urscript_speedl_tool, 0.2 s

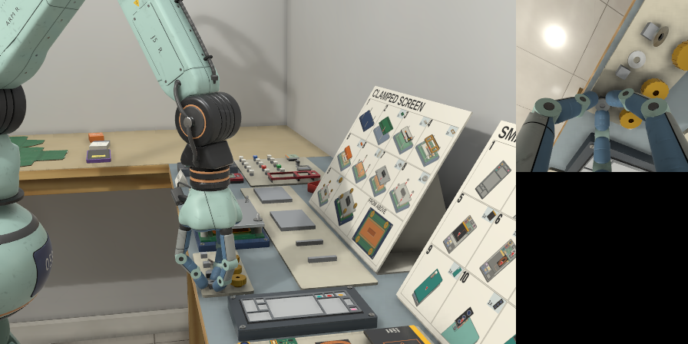R -74 390 909, 0 100 0, 98 0 17, 13, tips 0 -14 146, 13 6 146, -13 8 146. Base. Camera 410, 0 24 97, 100 1 0

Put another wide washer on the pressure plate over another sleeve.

speedl(in_tool([0.029, 0.007, -0.080, 0.00, 0.00, 0.00]), a=5)
rq_move(255)
set_thumb([0.000, 0.000, 0.000])
set_index([0.000, 0.000, 0.000])
set_middle([0.000, 0.000, 0.000])
set_base([0.000, 0.000, 0.00])
